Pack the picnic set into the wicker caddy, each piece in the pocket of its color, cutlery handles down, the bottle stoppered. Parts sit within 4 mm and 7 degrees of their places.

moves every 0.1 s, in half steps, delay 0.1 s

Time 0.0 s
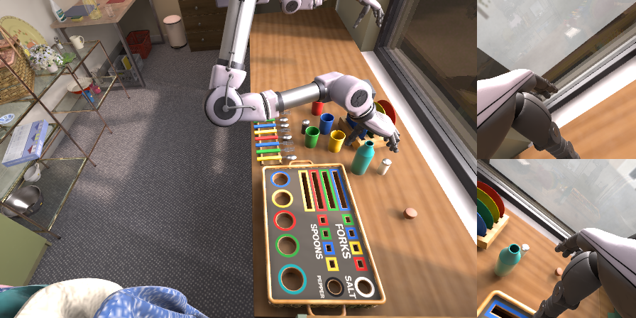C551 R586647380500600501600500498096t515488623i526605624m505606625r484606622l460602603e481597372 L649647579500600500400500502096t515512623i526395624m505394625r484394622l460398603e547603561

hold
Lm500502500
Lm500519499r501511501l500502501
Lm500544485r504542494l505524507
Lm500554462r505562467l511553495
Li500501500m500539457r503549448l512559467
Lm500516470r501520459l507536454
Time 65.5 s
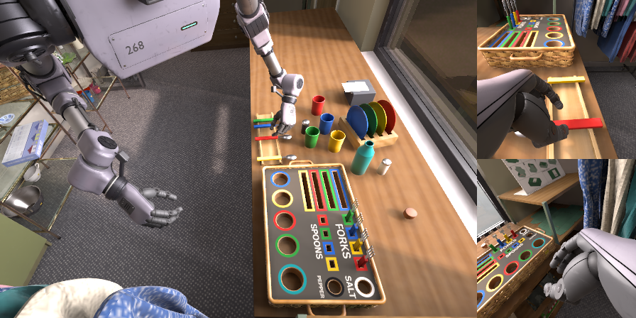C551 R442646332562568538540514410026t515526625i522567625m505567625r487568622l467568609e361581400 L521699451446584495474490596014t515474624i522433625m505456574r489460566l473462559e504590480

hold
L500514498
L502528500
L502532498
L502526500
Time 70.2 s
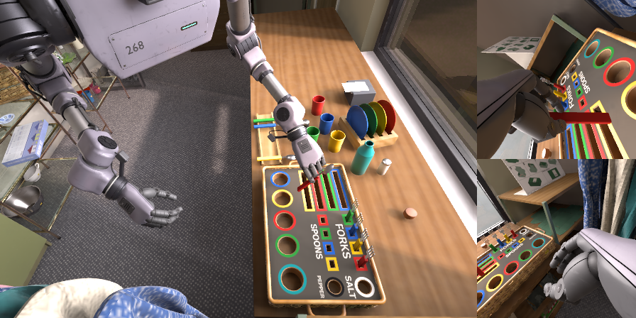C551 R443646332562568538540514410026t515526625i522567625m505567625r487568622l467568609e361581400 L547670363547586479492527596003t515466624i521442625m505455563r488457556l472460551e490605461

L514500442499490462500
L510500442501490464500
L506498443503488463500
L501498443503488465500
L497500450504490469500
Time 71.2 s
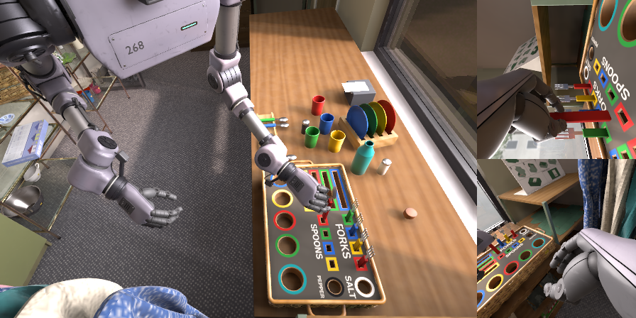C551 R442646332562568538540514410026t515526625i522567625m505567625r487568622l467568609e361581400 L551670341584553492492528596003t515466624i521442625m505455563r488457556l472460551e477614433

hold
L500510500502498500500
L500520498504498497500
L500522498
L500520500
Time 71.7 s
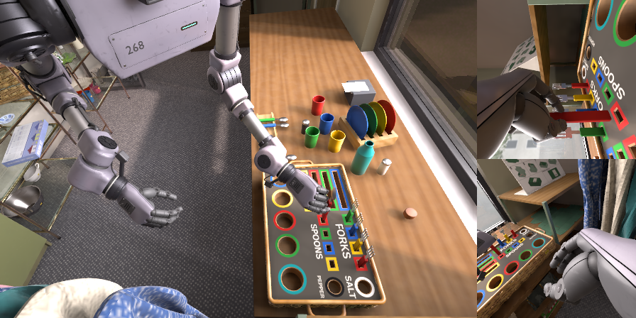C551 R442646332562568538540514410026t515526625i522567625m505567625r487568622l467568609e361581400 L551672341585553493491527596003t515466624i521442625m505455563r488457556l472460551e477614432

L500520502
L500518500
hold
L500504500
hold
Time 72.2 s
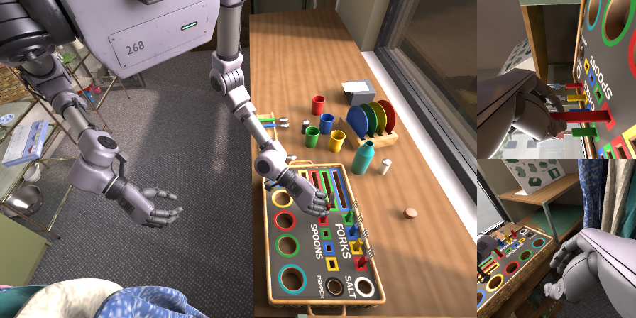C551 R442646332562568538540514410026t515526625i522567625m505567625r487568622l467568609e361581400 L551677341585552493492527596003t515466624i521442625m505455563r488457556l472460551e479615431

hold
L500520500
L500538500
L500546500
L500542500
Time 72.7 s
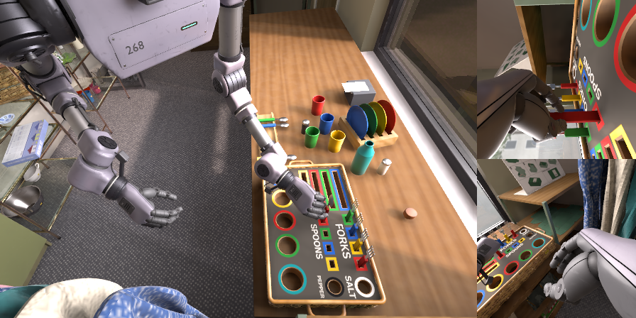C551 R442646332562568538540514410026t515526625i522567625m505567625r487568622l467568609e361581400 L551683341585552493492527596003t515466624i521442625m505455563r488457556l472460551e482615428

L500536500
L500526500
L500514500
Lt504482494i498519492
Lt501494499i499507498
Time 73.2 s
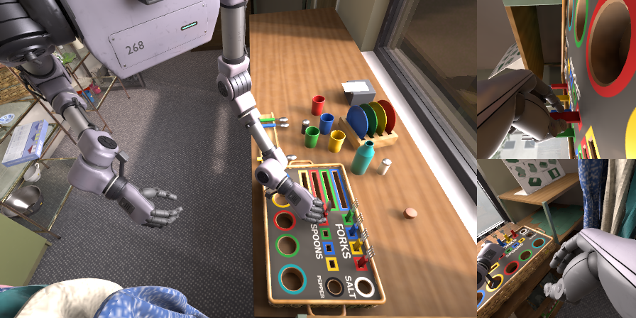C551 R442646332562568538540514410026t515526625i522567625m505567625r487568622l467568609e361581400 L551689341585552493492526596003t515467624i521442625m505455563r488457556l472460551e485616425

Lt500501500i500499500
hold
Li500499500
Lt501500500
Lt500502500i500498500
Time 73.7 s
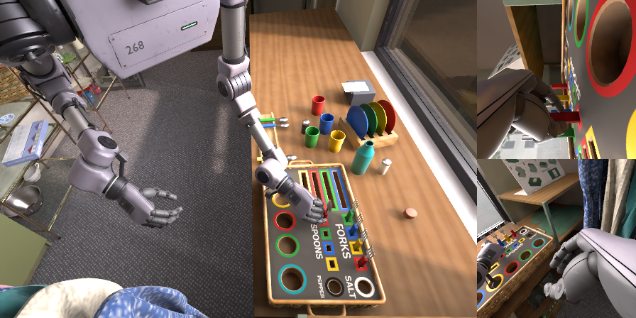C551 R442646332562568538540514410026t515526625i522567625m505567625r487568622l467568609e361581400 L551689341585552493492526596007t515469624i522439626m505455563r488457556l472460551e485616425

Lt500505500i500495500m500501503r500501503l500501502
Lm500502507r500502506l501502505
Lt500502500m500502507r500503507l501502506
Lm500500507r500502506l500501505
Lr500501504l500500503
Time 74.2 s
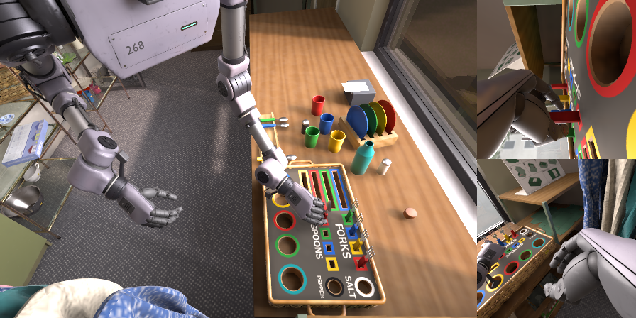C551 R442646332562568538540514410026t515526625i522567625m505567625r487568622l467568609e361581400 L551689341585553493492526596012t515473624i522434626m505457570r489460562l473462556e485616425

L498500500m500500503l500500502
hold
L496498501m500500501r500500501l500500501
L486490500
L474482501
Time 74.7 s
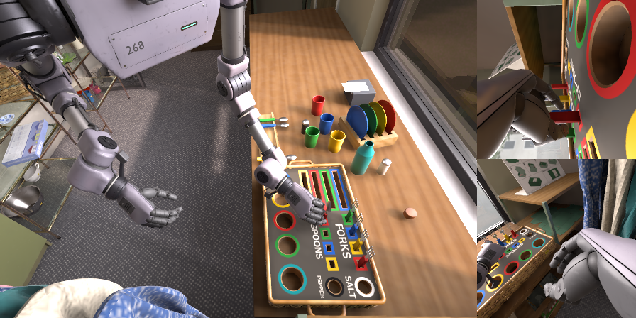C551 R443646332562568538540514410026t515526625i522567625m505567625r487568622l467568609e361581400 L550688341585552493492526596012t515473624i522434626m505457574r489460566l473462559e485616425

L468474504
L469466508
L475460522503496504500
L483460543505490509500
L496466563506486513500
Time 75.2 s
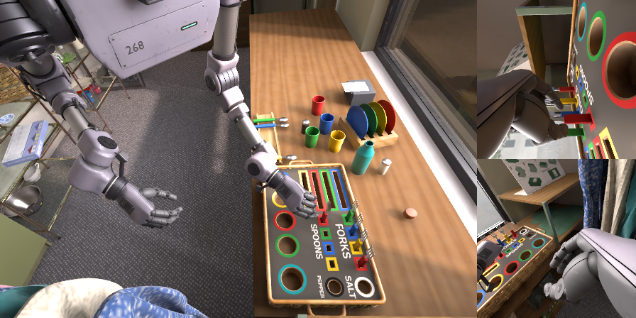C551 R442646332562568538540514410026t515526625i522567625m505567625r487568622l467568609e361581400 L542679346583555497488524596012t515473624i522434626m505456574r489460566l473462559e472613433

L506476576506482515500i500501500
L517482579506480515500
L522486576506478515500
L532492576506478513500
L539498582508476511500
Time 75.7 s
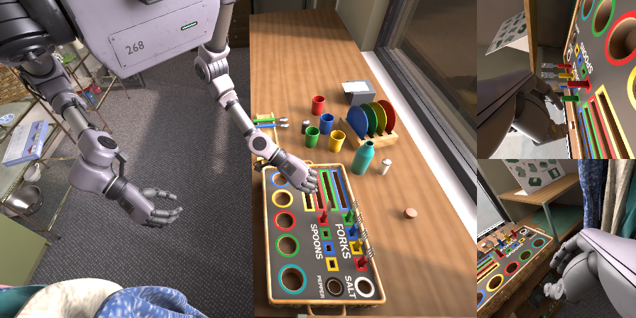C551 R442646332562568538540514410026t515526625i522567625m505567625r487568622l467568609e360581400 L545675364574566511470517594012t515473624i522435626m505456574r489460566l473462559e466609441

L550502584508476511500
L556506587508476513500
L558508589508478513500
L554508588508480513500
L543504567507486509500
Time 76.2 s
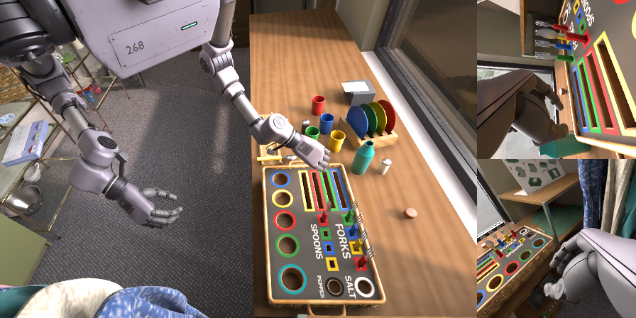C551 R442646332562568538540514410026t515526625i522567625m505567625r487568622l467568609e360581400 L558677387562573528452507587012t515473624i522435626m505456574r489460566l473462559e470607449

L530502542505490507500
L515500520
L505500507
hold
hold
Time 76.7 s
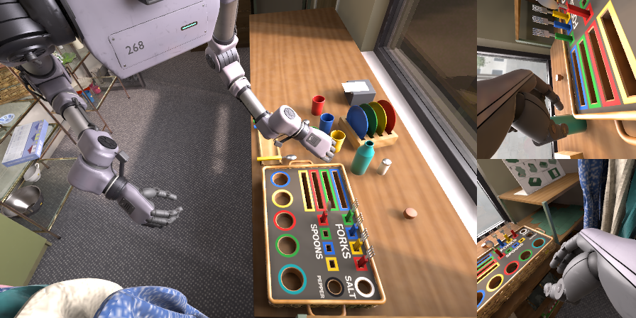C551 R442646332562568538540514410026t515526625i522567625m505567625r487568622l467568609e361581400 L563677395557575533447503584012t515473624i522435626m505456574r489460566l473462559e475607454

hold
B494504497
B485511492
B473519487
B464527482
B455533478
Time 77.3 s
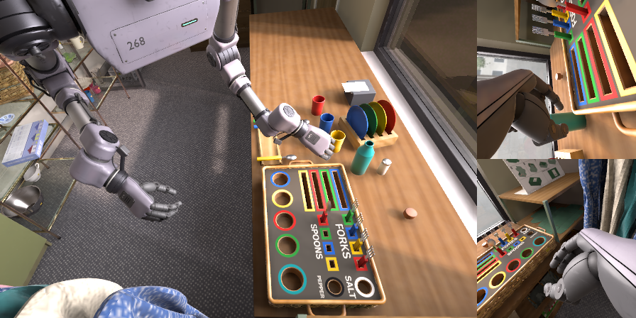C551 R441646341563568537538514409026t515526625i522567625m505567625r487568622l467568609e360581414 L563677401558575532449503586012t515473624i522435626m505456574r489460566l473462559e476607464

B450537475
B447539474
B448539474
L502500500 B449538474
B454534477
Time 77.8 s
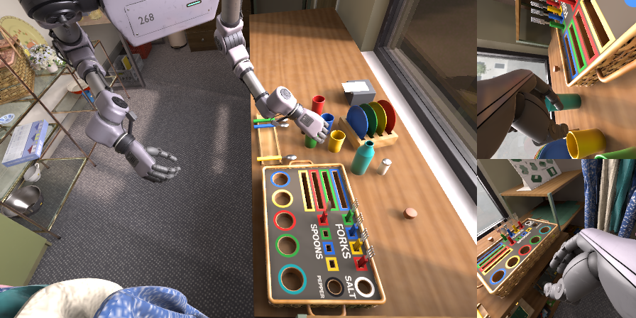C551 R436646375566568531530514406026t515526625i522567625m505567625r487568622l467568609e362581455 L563677423561575527457503590012t515473624i522435626m505456574r489460566l473462559e483607494

L501500496500500500500 B460529480
B470523485
B480515490
hold
hold
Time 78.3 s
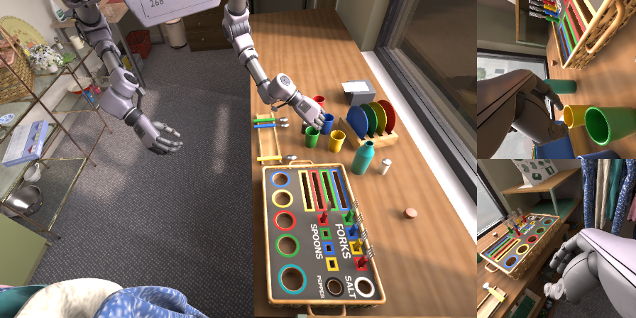C551 R434646396568568527524514404026t515526625i522567625m505567625r487568622l467568609e365581477 L564677437562575524462503592012t515473624i522435626m505456574r489460566l473462559e487607510

hold
L500500500
hold
hold
hold
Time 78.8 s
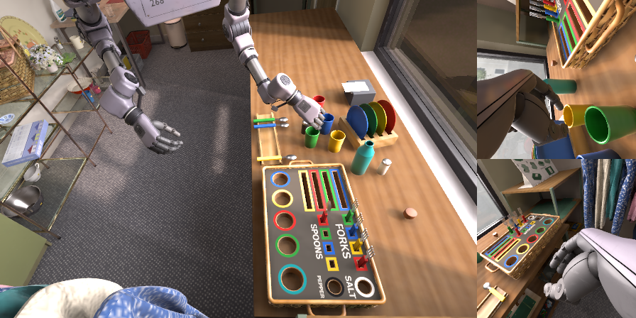C551 R434646395568568527524514404026t515526625i522567625m505567625r487568622l467568609e365581476 L564677436562575523462503592012t515473624i522435626m505456574r489460566l473462559e487607509

hold
L495502510498502507500t501499500i500502500
L487504519497504516500t500498500i500501500
L475508535495504525500
L466514546493502532500
L461520556492502536500
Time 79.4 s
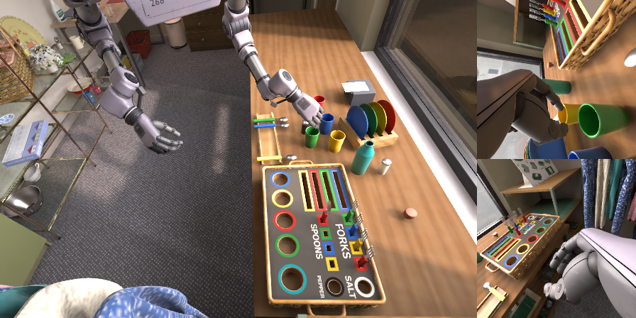C551 R434646395568568527524514404026t515526625i522567625m505567625r487568622l467568609e365581476 L560679441552583520463501593010t515471624i522436626m505456574r489460566l473462559e486603516

L460524559491500538500
L461526556492500540500
L463528549491502538500
L467528542491504537500
L470528539492504534500
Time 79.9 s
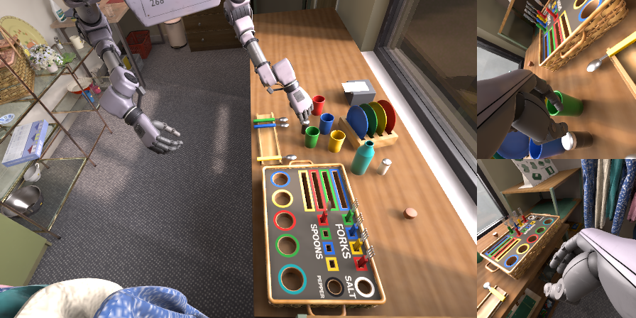C551 R434646395568568527524514404026t515526625i522567625m505567625r487568622l467568609e365581476 L550685454524596513465496594009t515471624i522436626m505456574r489460566l473462559e489596526

L472526536491504532500
L473524534491504530500
L472524532491502530500
L474522531493502530500
L475520533494502529500
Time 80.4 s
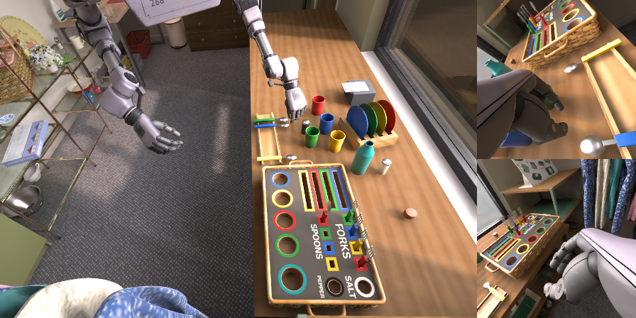C551 R434646395568568527524514404026t515526625i522567625m505567625r487568622l467568609e365581476 L540693464495600504471495595009t515471624i522436626m505456574r489460566l473462559e502589534

L473520536494502529500
L470518537496500528500
L468516537496498528500
L464512539497498530500
L464508539495500531500
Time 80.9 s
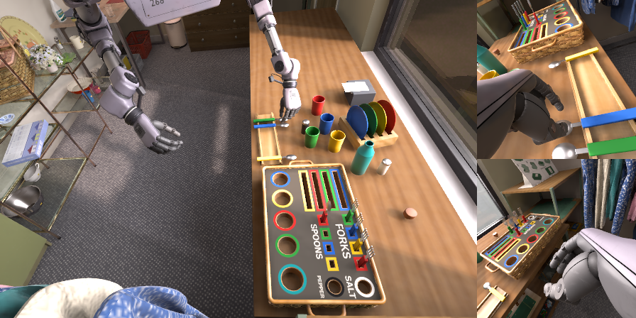C551 R434646395568568527524514404026t515526625i522567625m505567625r487568622l467568609e365581476 L532697473471596500473492596009t515471624i522436626m505456574r489460566l473462559e512585537

L462504539495500531500
L463502535494498529500
L467504529495498525500
L475506520496498520500
L486504509
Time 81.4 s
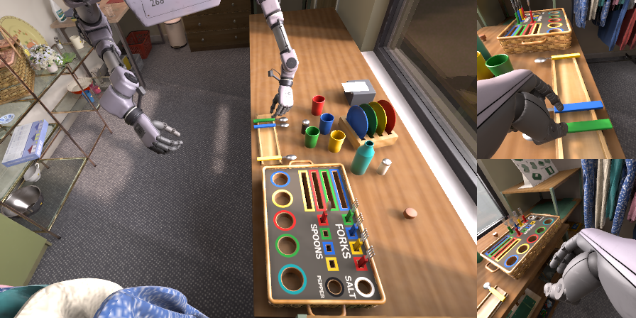C551 R434646395568568527524514404026t515526625i522567625m505567625r487568622l467568609e365581476 L522698482450586496474490596009t515471624i522436626m505456574r489460566l473462559e518584536

L494502502497500505500
L500500500
hold
hold
L498514501503498501500
